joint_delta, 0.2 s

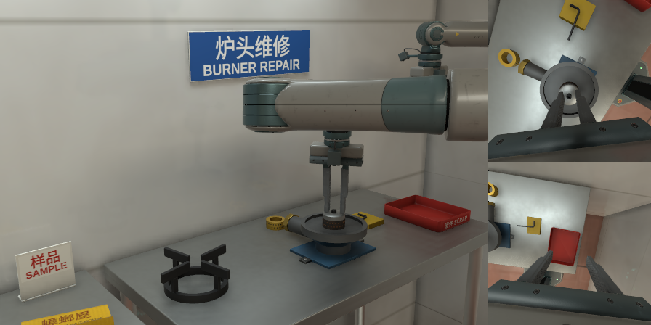R joints 109 48 -99 105 -77 92 -124, 586 -279 289, 0 0 -100, 0 -100 0, 84. L joints 89 36 -98 111 -95 82 -160, 555 149 120, 0 0 -100, -83 -56 0, 28. Torso joints 725. Base. Camera -298 1096 559, 77 -59 -24, -61 -79 -2

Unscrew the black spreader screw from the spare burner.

L500501500498500500497500 B500500500
